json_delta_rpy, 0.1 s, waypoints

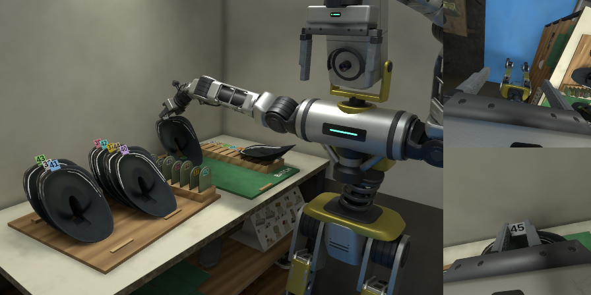R -93 -917 216, 1 -80 -60, -100 -1 0, 31. L 395 85 531, 0 0 -100, 0 -100 0, 110. Base. Camera 1068 375 628, -73 -60 -31, -64 77 1

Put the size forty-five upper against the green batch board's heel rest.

{"right": {"position": {"x": -0.3, "y": -2.8, "z": -4.0}, "rotation": {"roll": -0.6, "pitch": 0.0, "yaw": -0.1}, "grip": 0.00}, "left": {"position": {"x": 0.9, "y": -0.8, "z": 0.0}}}
